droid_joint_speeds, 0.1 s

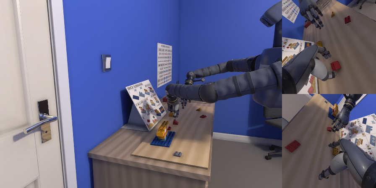R joints 75 81 -89 90 124 -60 -72, 466 -419 99, 0 0 -100, 39 92 0, 96, tips 15 -12 123, 23 102 126, 6 106 125, -10 40 66, -22 39 60. L joints 71 -7 -83 51 95 -57 -46, 541 -184 57, 0 0 -100, 7 100 0, 51, tips 15 -14 124, 23 -79 125, 7 -80 125, -10 -41 66, -22 -39 59. Torso joints 667. Base. Camera 496 1068 440, 21 -96 -18, -98 -21 -1

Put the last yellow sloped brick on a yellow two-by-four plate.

[-0.17, 0.34, 0.00, 0.00, 0.20, -0.06, -0.44, 0.19, -0.002, 0.048, -0.001, 0.000, -0.036, 0.002, 0.000, -0.035, -0.001, 0.000, 0.000, 0.000, 0.000, 0.000, 0.000, -0.20, -0.05, 0.05, -0.20, -0.01, 0.10, -0.36, 0.57, 0.000, 0.000, 0.000, 0.000, 0.000, 0.000, 0.000, 0.000, 0.000, 0.000, 0.000, 0.000, 0.000, 0.000, 0.000, 0.001, 0.000, 0.000, 0.00]
